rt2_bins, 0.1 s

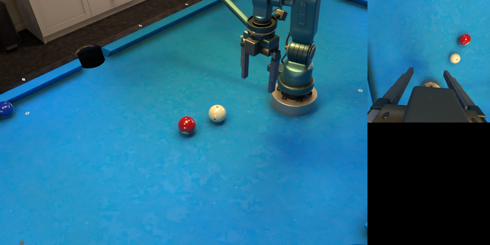R 236 32 238, 0 0 -100, 0 -100 0, 80. Camera 850 514 815, -44 -59 -68, -75 65 -8

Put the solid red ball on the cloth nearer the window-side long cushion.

0 136 115 120 128 128 128 0
